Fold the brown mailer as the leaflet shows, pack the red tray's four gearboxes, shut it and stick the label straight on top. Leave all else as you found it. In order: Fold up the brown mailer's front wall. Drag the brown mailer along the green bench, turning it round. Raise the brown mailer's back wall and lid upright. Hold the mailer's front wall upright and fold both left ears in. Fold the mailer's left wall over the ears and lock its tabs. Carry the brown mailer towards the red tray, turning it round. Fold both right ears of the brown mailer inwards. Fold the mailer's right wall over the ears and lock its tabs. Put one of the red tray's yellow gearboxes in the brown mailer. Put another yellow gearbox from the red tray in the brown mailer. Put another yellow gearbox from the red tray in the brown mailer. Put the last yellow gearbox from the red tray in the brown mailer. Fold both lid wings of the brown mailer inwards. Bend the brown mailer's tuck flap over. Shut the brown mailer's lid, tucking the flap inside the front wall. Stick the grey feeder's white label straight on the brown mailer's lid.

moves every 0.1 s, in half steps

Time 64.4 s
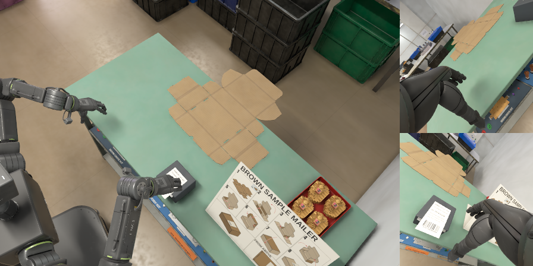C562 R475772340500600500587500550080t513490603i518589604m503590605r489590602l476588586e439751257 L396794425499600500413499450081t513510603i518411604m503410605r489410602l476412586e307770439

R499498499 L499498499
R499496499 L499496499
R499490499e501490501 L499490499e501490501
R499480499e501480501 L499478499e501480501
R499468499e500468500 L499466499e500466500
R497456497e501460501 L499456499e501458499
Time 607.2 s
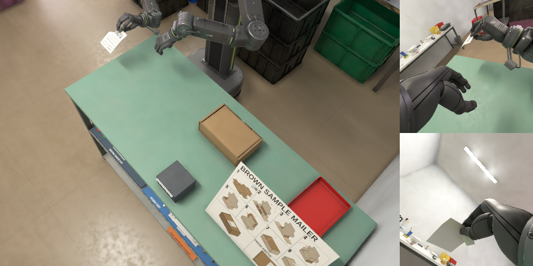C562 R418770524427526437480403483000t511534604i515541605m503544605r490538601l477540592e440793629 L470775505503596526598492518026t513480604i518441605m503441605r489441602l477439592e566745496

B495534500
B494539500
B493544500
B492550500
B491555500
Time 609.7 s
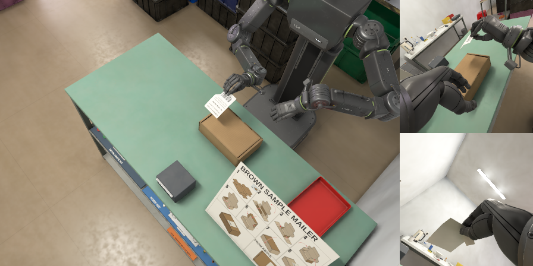C562 R538770440427526437481403483000t511534604i516541605m503544605r490538601l477540592e558793546 L589775421503596526598492518026t513480604i518441605m503441605r489441602l477439592e684745412

Ri501492497 B498517500
Ri498496499 B499510500
hold
Rt502517493i498494498
Rt502515494i499489496
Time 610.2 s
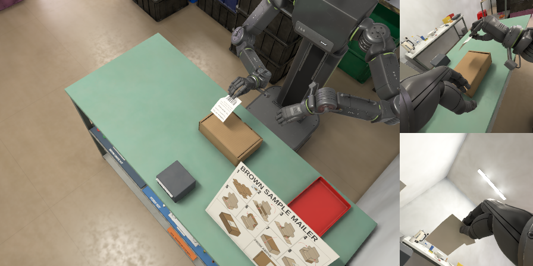C562 R541770437427526437480403483000t512536604i518544606m503544605r490538601l477540592e562793543 L593775418503596526598492518026t513480604i518441605m503441605r489441602l477439592e688745409

hold
hold
Li500499500
Lt515493500i501488501m500495502r500499500
Lt535477492i502468497m500476503r500490502l498496500
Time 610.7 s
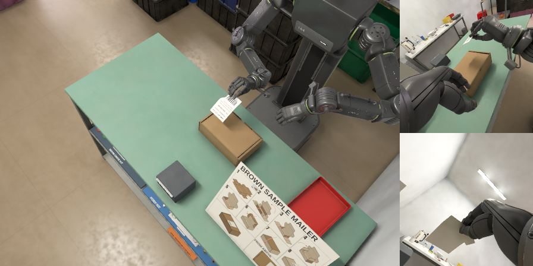C562 R541770437427526437480403483000t513535604i518543606m503545605r490538601l477540592e562793542 L593775418503596526598492518027t516479605i518438606m503440606r489441602l477439592e688745409

Lt542461479i504450484m500455498r498469500l496487499
Lt527450466i504454478m500446486r497448487l492470490
Lt501452464i502474484m501456479r497451479l492467484
Lt488468476i501491492m501476483l495476485
Lt489486490i500496496m500490491r499489490l498489492
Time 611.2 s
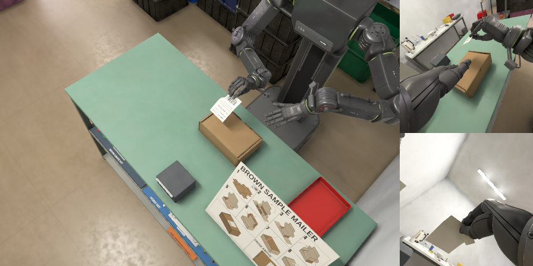C562 R541770437427526437480403483000t513535604i518543606m503545605r490538601l477540592e562793542 L593775418503596526598492518025t553417564i522384586m504375590r486382586l468404578e688745409

Lt493496499i501496496m500496495r499496496l499494494
R499502498 L496502498i500497496l499496496
R497512482502500499500 L484516479500502500500i500499498
R497524465503500498500 L470532460500504500500t501500500
R496534451504500495500 L461544447500504500500i500501500r500500499l500499499
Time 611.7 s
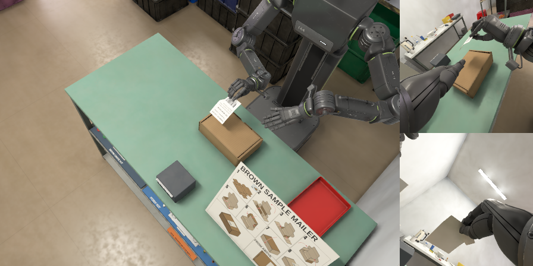C562 R541771435427526437480403483000t513535604i518543606m503545605r490538601l477540592e563793540 L591776416503596526598492518024t547413563i522381584m504371586r485378582l467397572e686746409

R495538446504500495500 L459548441500504500500l500499498
R496538448504500495500 L457548439500504500500i500497496
R498538454505500496500 L461542444497504500500t499500500
R502546469504500495500 L474528465l500499499
R504550485504500495500 Lr500500501l500499499
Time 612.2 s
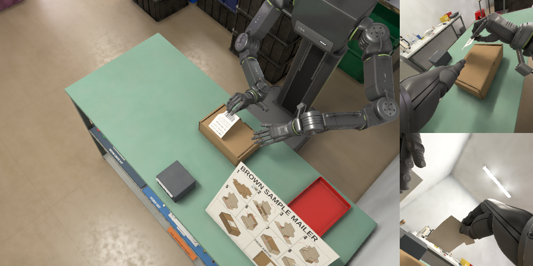C562 R540781423428531438477405480000t513535604i518543606m503545605r490538601l477540592e567792531 L582787402505596527599491514024t547413563i522382584m504371585r485378581l467397572e675750410

R505536496 L497502500498500501500i501498497
Li500501500l499499498
Li501498497
R500500503 Lr500500499
Lr500500499l500499499
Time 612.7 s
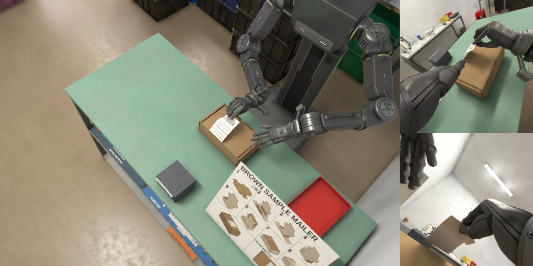C562 R541786422428533438475405479000t513535604i518543606m503545605r490538601l477540592e568793530 L582787402504596527599492514024t547413563i522382585m504371585r485378582l466397572e675751410

Li500497496l500499499
hold
L500498503l500499498
L498498504i500501500r500500501
Rt503515493m501495497 Li500498497
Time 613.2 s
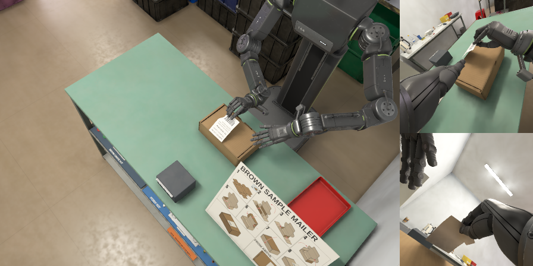C562 R541786422428533438475405479000t513535604i518543606m503545605r490538601l477540592e568793530 L581787402504596527599492514024t547413563i522382585m504371585r485378581l467397572e675751410

Ll500499499
Ll500499499
hold
Ll500499498
R504500509502498499500
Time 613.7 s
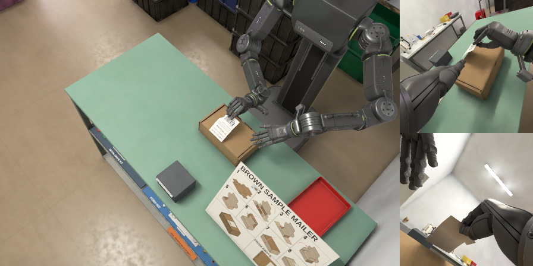C562 R541786422428533438475405479000t513535604i518542606m503544605r490538601l477540592e568793530 L581787402504596527599492514024t547413563i522382585m504371585r485378582l467396571e675751410

R513504518503496498500
R517508522503496498500 Ll499499499
R514512519502498496500 Ll499499499
R511514514502498496500
R508516511504500495500 Ll500499499
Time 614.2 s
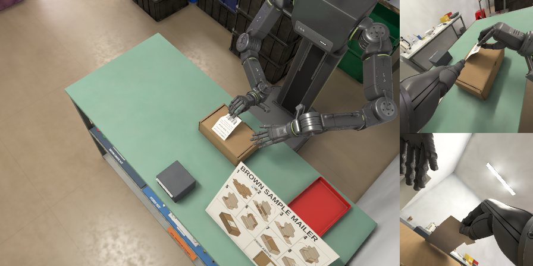C562 R543788425430536438473407476000t513535604i518542606m503544605r490538601l477540592e569795534 L581787402504596527599492514024t547413563i522382585m504371585r485378582l466396571e675751410

R510518510505500494500
R510518510505500494500
R510522510507500492500
R510528513507500492500e500504507 Li500501500
R510530513508500491500 Li501498497
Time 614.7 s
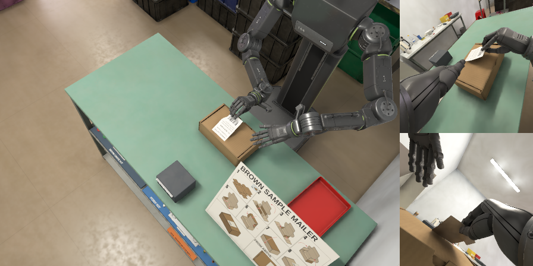C562 R545793427432542439469409472000t513535604i518542606m503544605r490538601l477540592e570796536 L581787402504596527599492514024t547413563i522382585m504371585r485378582l466396570e675751410

R508528511508500491500
R506520508
R504510505 Li500497496
R502504503
hold
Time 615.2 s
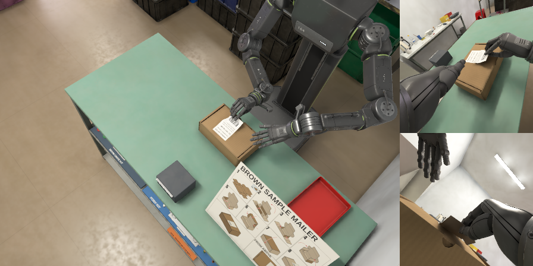C562 R547797428434547441465412469000t513535604i518542606m503544605r490538601l477540592e571797537 L581787402504596527599492514024t547413563i522382585m504371585r485378582l466396570e675751410

hold
R500498503
R497490500497500502500
R495480496495500504500
R490470493493500508500
